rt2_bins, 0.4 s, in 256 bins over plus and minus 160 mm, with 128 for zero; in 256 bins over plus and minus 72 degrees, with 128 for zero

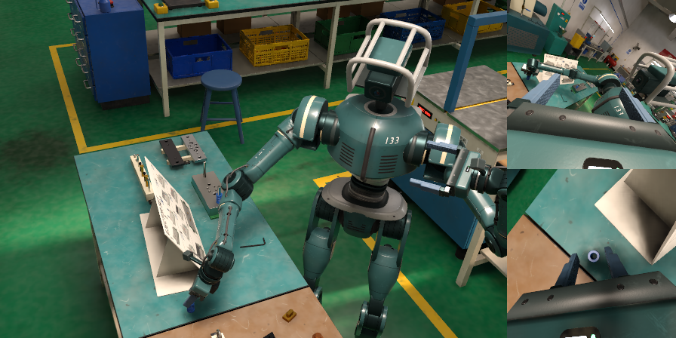R 573 -403 66, 8 -46 -88, -99 -15 -1, 48. L 375 163 608, -20 -97 -11, -90 14 41, 110. Base. Camera 1555 144 1367, -76 -28 -59, -37 93 4

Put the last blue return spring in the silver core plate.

0 128 127 100 128 128 128 145 128 128 128 128 128 128 0 128 128 128
